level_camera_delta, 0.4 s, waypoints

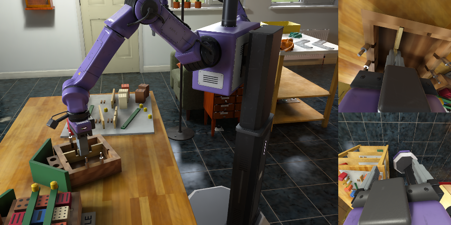R -37 318 1753, 0 100 0, 93 0 36, 94. L -289 552 879, 0 100 0, 53 0 -85, 6. Base. Camera 596, 0 42 91, 100 0 0

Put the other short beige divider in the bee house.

R500500500 L500497500500500499510 B500500500
